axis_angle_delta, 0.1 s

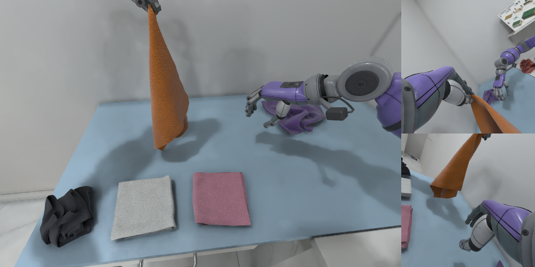R 523 -205 961, 18 18 -97, 68 69 26, 41, tips 15 19 124, 21 74 125, 4 75 125, -12 74 122. L 574 46 1211, 10 -50 -86, -17 85 -51, 0, tips 13 -43 125, 23 -54 127, 3 -45 123, -13 -47 122. Base. Head -6 46. Camera 180 -8 1271, 69 -7 -72, -10 -100 0

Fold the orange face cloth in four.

right position: 0.0 0.0 0.0; gripper: 4.0; thumb: 0.0 0.0 0.0; index: 0.0 0.1 0.0; middle: -0.1 0.0 -0.1; ring: 0.0 0.0 0.0
left position: -0.1 0.1 0.0; rotation: 0.05 0.05 -1.00 1.1; thumb: 0.5 -3.3 -1.7; index: -0.4 2.5 -1.1; middle: 0.1 0.4 -0.2; ring: 0.0 0.0 0.0
base: 0.0 0.0 0.0
head: -0.1 0.0
